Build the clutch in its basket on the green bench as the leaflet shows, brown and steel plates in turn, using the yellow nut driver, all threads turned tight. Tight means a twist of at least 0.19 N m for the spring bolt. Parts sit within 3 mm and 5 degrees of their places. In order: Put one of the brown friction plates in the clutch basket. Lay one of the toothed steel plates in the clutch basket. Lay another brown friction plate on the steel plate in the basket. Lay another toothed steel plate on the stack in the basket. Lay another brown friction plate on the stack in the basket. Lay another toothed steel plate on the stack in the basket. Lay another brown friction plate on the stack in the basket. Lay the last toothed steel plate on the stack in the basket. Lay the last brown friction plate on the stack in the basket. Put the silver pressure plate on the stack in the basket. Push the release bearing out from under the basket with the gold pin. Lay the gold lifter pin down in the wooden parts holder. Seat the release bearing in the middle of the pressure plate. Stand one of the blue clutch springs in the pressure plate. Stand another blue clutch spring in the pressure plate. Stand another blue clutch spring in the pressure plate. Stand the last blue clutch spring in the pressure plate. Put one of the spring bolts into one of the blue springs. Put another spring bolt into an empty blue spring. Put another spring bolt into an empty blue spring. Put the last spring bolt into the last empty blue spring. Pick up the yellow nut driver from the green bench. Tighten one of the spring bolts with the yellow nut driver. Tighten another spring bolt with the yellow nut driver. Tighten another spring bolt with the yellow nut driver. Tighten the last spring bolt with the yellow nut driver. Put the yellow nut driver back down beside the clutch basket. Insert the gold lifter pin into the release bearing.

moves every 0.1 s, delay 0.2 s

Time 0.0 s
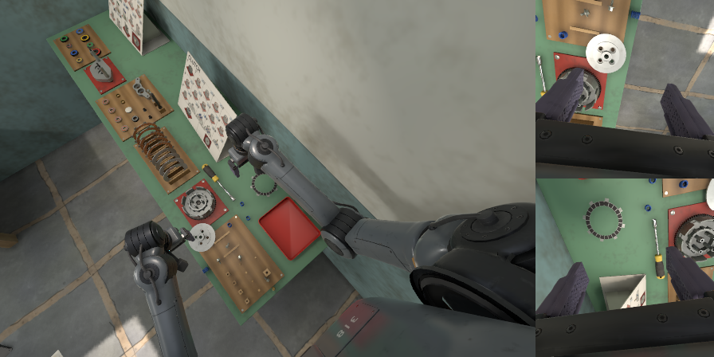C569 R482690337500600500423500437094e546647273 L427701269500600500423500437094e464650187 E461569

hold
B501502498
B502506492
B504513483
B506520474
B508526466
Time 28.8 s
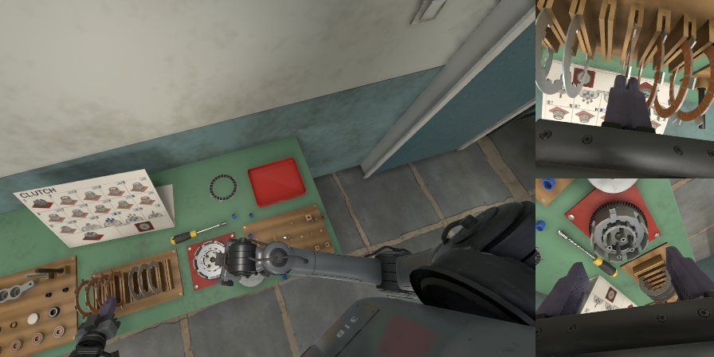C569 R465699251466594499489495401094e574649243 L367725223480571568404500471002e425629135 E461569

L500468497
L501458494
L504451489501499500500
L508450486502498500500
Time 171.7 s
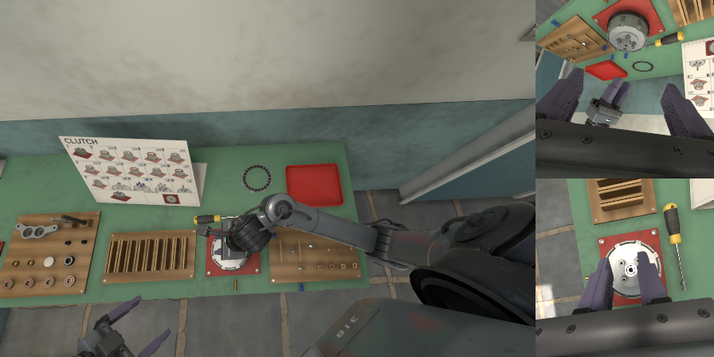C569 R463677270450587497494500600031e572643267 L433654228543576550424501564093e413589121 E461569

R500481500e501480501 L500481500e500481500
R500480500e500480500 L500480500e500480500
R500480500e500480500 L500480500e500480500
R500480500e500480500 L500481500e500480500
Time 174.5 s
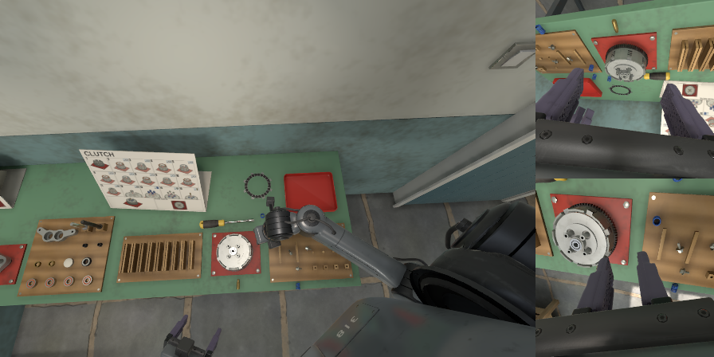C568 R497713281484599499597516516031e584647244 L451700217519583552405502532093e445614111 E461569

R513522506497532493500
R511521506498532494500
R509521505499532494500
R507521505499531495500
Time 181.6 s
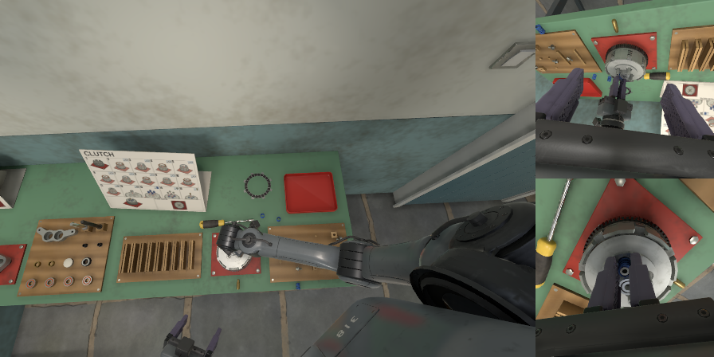C568 R470738276500600500574500433016e552649257 L451700217519583552405502532093e445614111 E461569

R500500500500500500510
R500500500500500500506
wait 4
R500497500
R500491500
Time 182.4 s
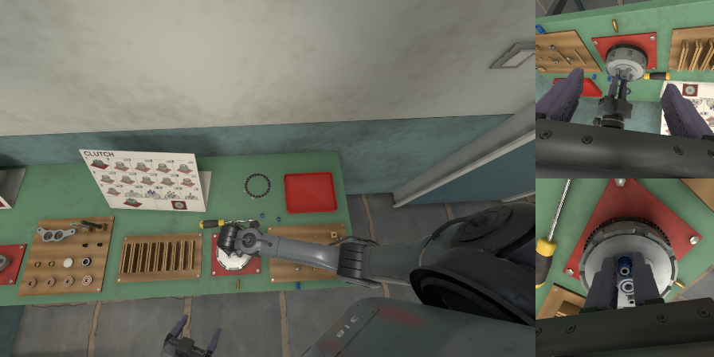C568 R470738276500600500574500433022e552649257 L451700217519583552405502532093e445614111 E461569

R501482500
R502472501
R507467504502499499500
R517472510506498497500
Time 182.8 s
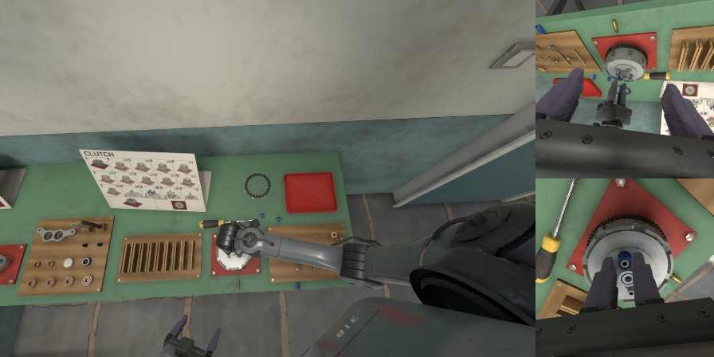C568 R470730276500600500574500433022e555649257 L451700217519583552405502532093e445614111 E461569

R527482517508496495509
R537495527508494494500
R538505537506492495500
R533514544501490498500
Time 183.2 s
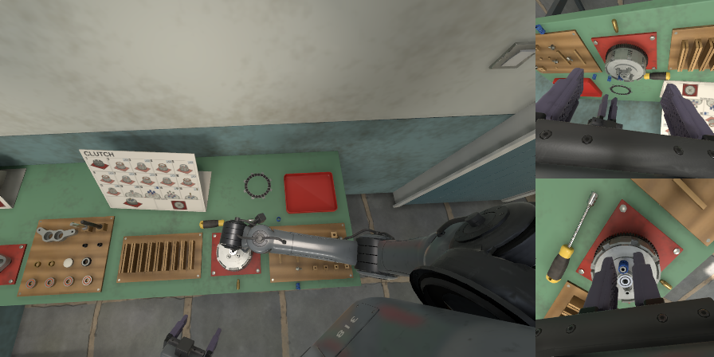C568 R481722284505599511578502438022e566649264 L451700217519583552405502532093e445614111 E461569

R522520547495489501500
R512523544490489504500
R504523534490491505500
R501522518494495503500
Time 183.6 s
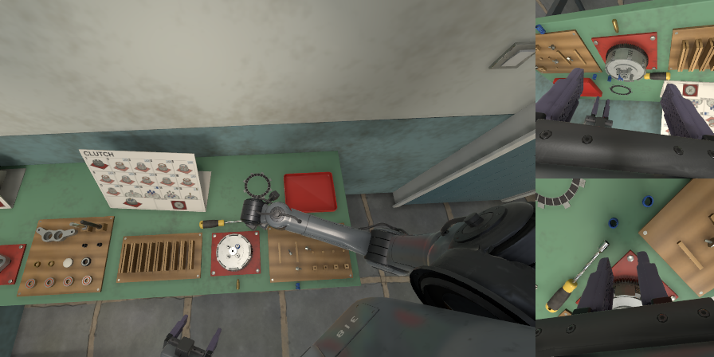C568 R492730304503600506587500451031e568650263 L451700217519583552405502532093e445614111 E461569

R500518506
R500509501500500501500
hold
hold
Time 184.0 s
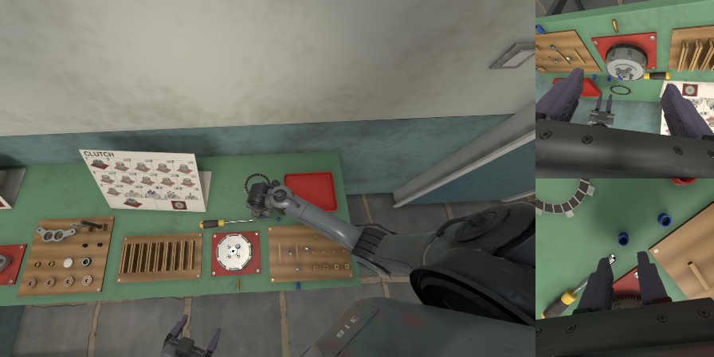C568 R492737308500600500589500455031e563649264 L451700217519583552405502532093e445614111 E461569

hold
R500509500
R500520500
R499528500
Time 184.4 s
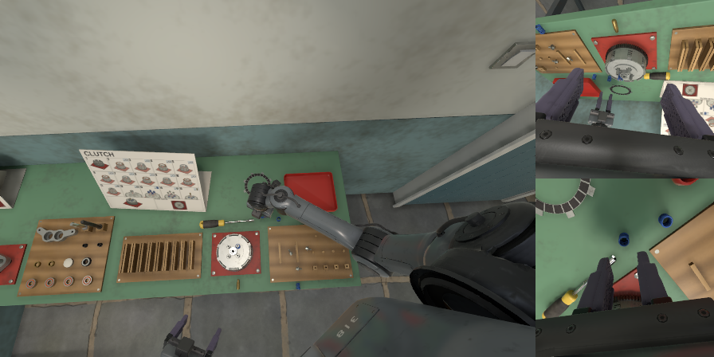C568 R492738308500600500589500455031e563649265 L451700217519583552405502532093e445614111 E461569

R499532500e484498509
R499529500500500500500e483497508
R499522500e486498507
R500514501
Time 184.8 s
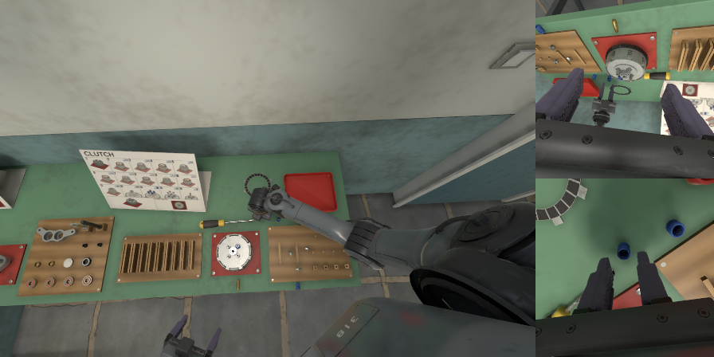C568 R492751308500600500589500455031e557648269 L451700217519583552405502532093e445614111 E461569

R500508500
R500504499
hold
hold
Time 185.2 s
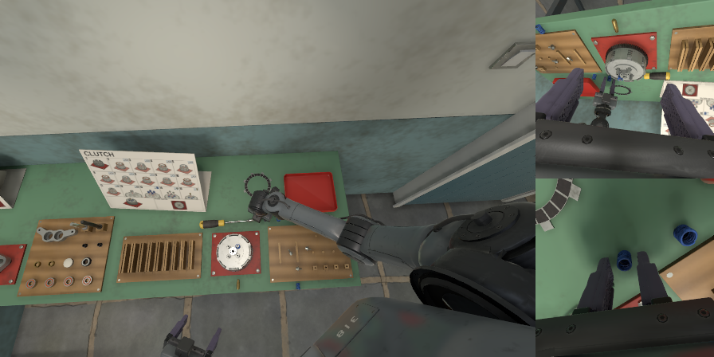C568 R492756308500600500589500455031e554648271 L451700217519583552405502532093e445614111 E461569

R500500501500500500469
hold
hold
hold
hold
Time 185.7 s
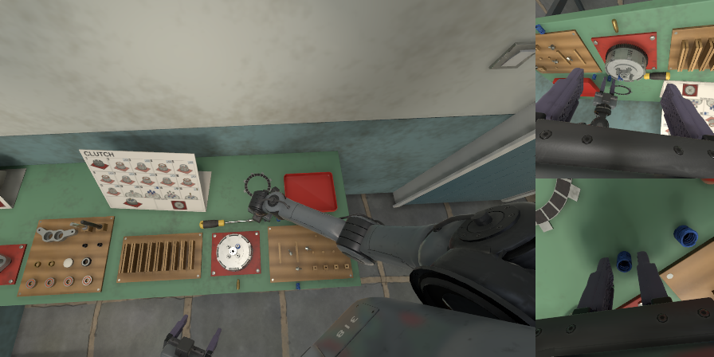C568 R492756309500600500589500455025e554648271 L451700217519583552405502532093e445614111 E461569

hold
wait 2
R500491500
R500481499
R502472498501498501500
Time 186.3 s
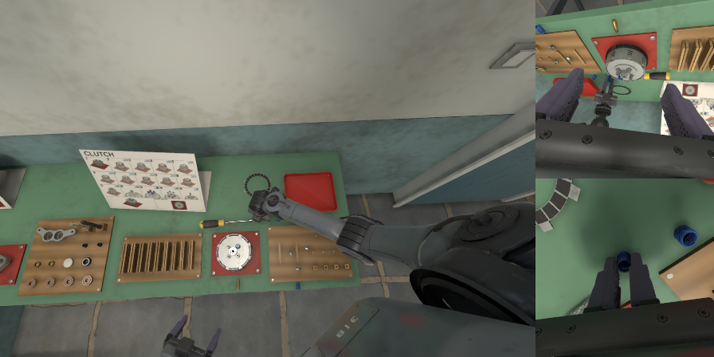C568 R492755309500600500589500455016e555648270 L451700217519583552405502532093e445614111 E461569

R504467497503495504500
R509471493507490509500
R513477487511484513500
R514480482514479515500e566490495
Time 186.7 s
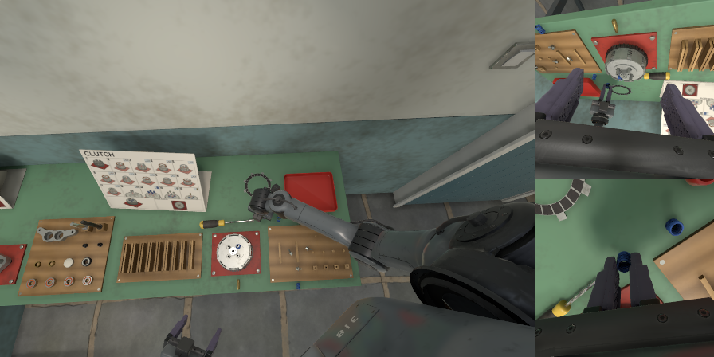C568 R492743308495600504591506460016e569649265 L451700217519583552405502532093e445614111 E461569

R512481479516476516500e565484504
R509481476518474514500e557480511
R506480473519473511500e544480513
R500480469518473506500
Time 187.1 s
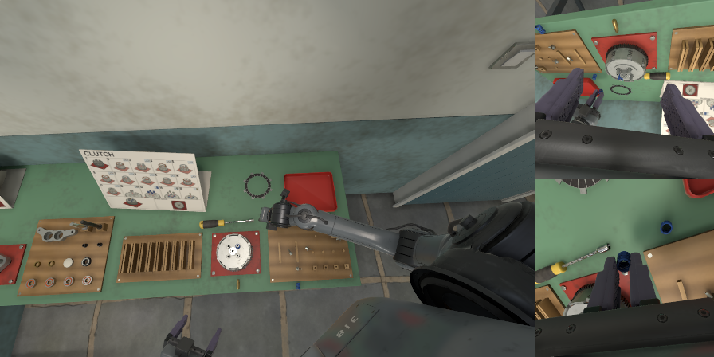C568 R498734300470593520595532494016e596643266 L451700217519583552405502532093e445614111 E461569

R493481466517472500500
R482484464513472492500
R471488464508474485500
R461493466500478479500e452520497
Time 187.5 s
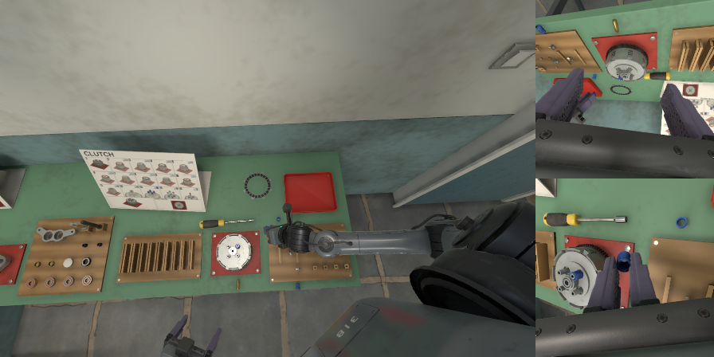C568 R497725286456586526585531542016e601640271 L451700217519583552405502532093e445614111 E461569

R458496470494481474500e437524482
R458499475490485474500e427522466
R462502480488489476500
R474510484490493482500
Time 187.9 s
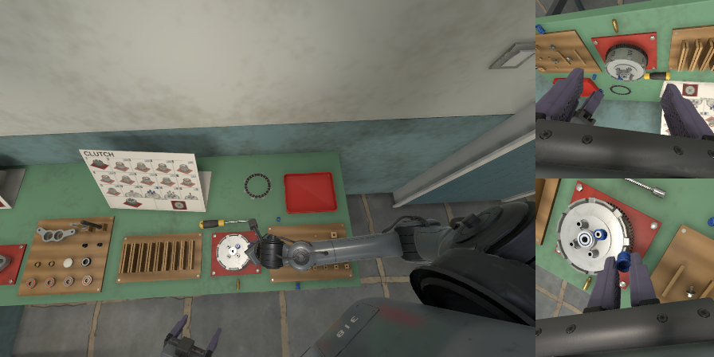C568 R480722272478597514573507568016e576649265 L451700217519583552405502532093e445614111 E461569

R486516491494496490500
R496516497
R499512499
R500506500
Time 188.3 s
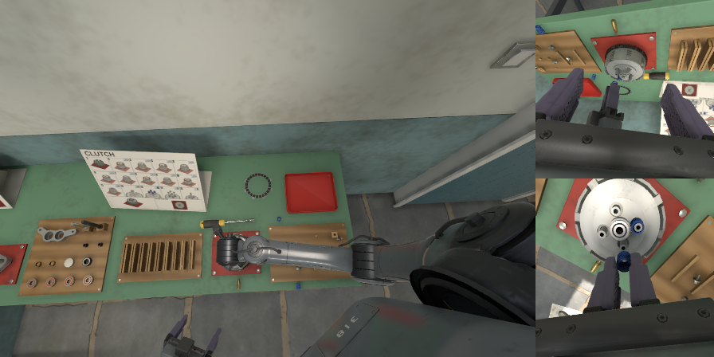C568 R471727266500600500567500574016e558650258 L451700217519583552405502532093e445614111 E461569

R500502501500500500500
hold
hold
hold
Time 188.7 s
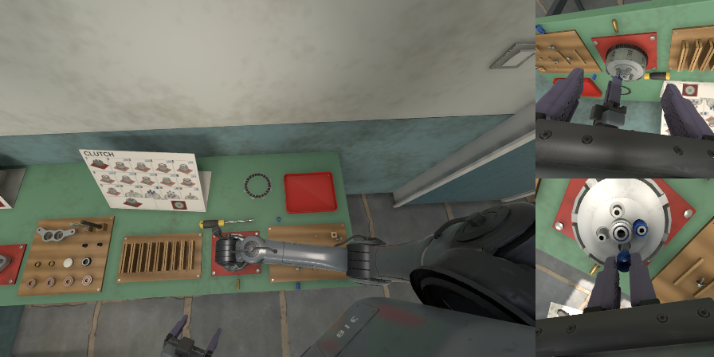C568 R470729266500600500567500574016e557650258 L451700217519583552405502532093e445614111 E461569

R500501500
R500502500
R500504500
R500505500
R500505500
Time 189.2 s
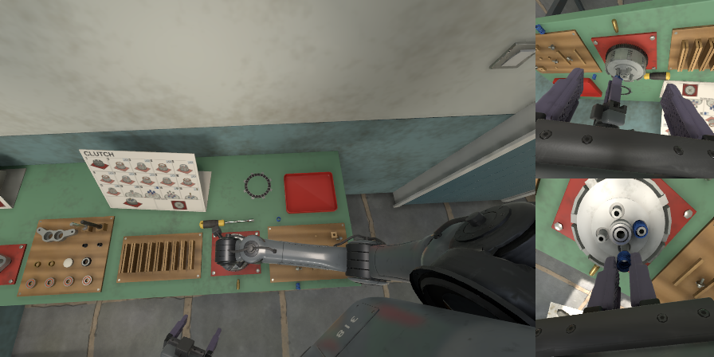C568 R470730266500600500567500574016e557650258 L451700217519583552405502532093e445614111 E461569

R500505500
R500505500
R500505500
R500505500
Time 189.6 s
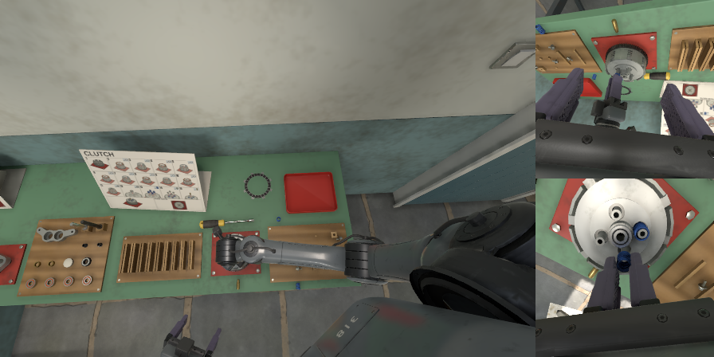C568 R470733266500600500567500574016e556649259 L451700217519583552405502532093e445614111 E461569

R501506500
R500506500
R500505500
R500504500
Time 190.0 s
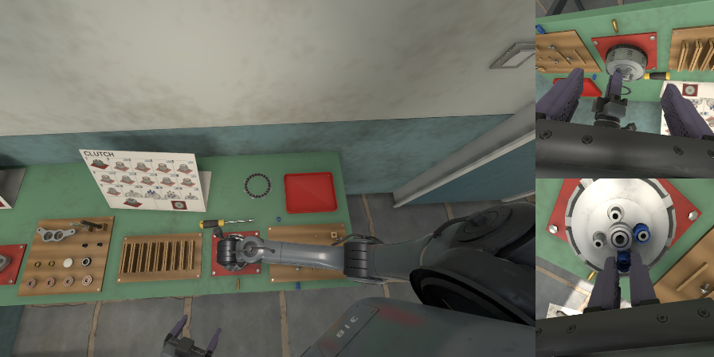C568 R471735266500600500567500574016e555649259 L451700217519583552405502532093e445614111 E461569

R500505500
R500505500
R499505500
R500504500
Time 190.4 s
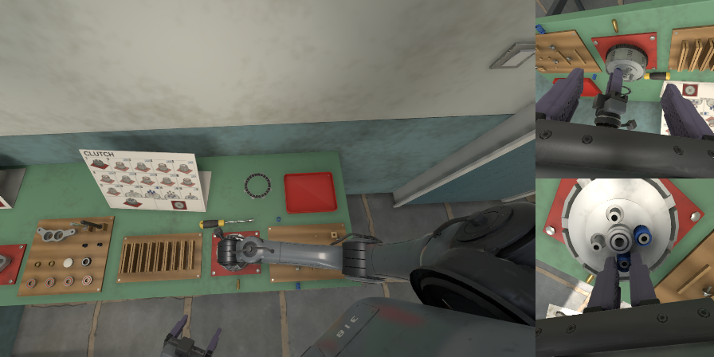C568 R470737266500600500567500574016e554649259 L451700217519583552405502532093e445614111 E461569

R500502500
R500500500
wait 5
R501500500500500500510
R501500500500500500506
hold
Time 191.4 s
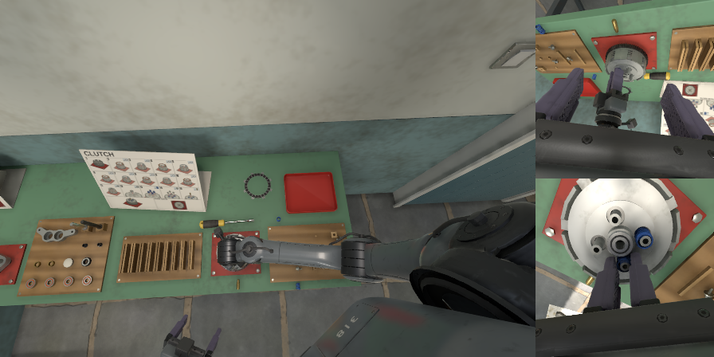C568 R470738266500600500567500574016e554649259 L451700217519583552405502532093e445614111 E461569

hold
hold
hold
R500494500
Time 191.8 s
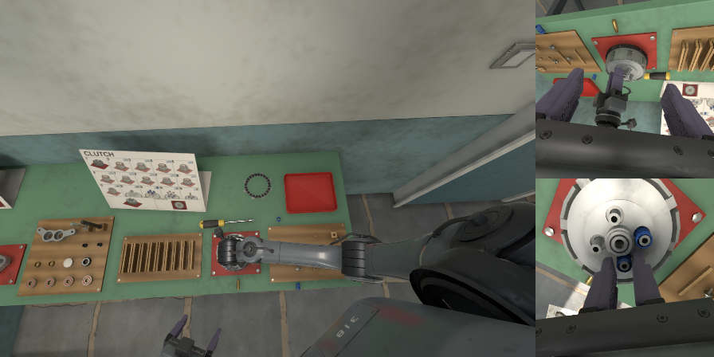C568 R471738266500600500567500574022e554649259 L451700217519583552405502532093e445614111 E461569

R500485500
R501474502500501500500
R504465505501502500500
R512467513503505501508
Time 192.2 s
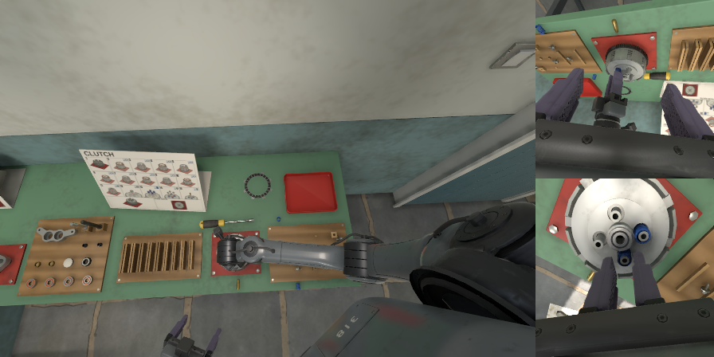C568 R471731267500600500567500574022e557650259 L451700217519583552405502532093e445614111 E461569

R524476524505511502500
R536488536506517502500
R543499544506521503500
R546507548504524503500
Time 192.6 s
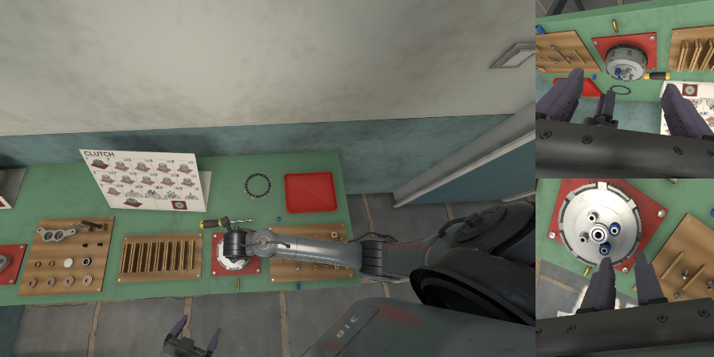C568 R480721277498600507578497562030e570650261 L451700217519583552405502532093e445614111 E461569

R546513548501526503500e526497483
R544518546496527502500e507500470
R543525543492528500500e486502470
R533528533492523499500e477503482
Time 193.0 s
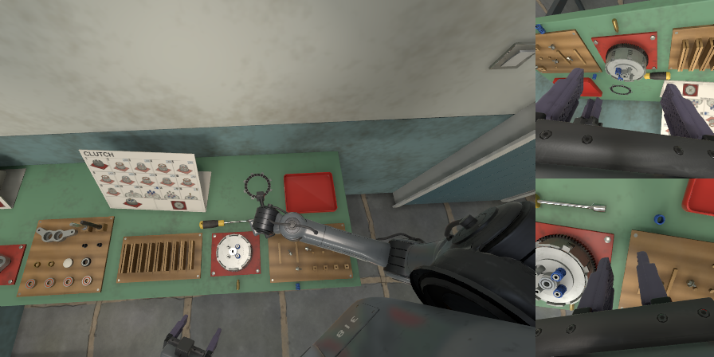C568 R500726297497600508596500528030e580649254 L451700217520583552405502532093e445614111 E461569

R518528516494513499500
R507520505497505499500
R501509501
hold
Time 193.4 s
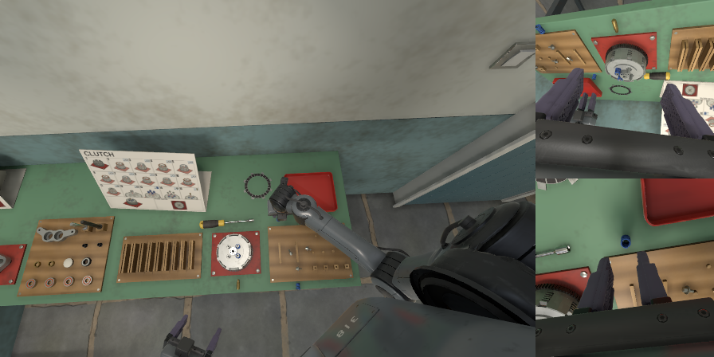C568 R510737307499600499600501505030e573650250 L451700217519583552405502532093e445614111 E461569

hold
hold
R500509500
R500519500
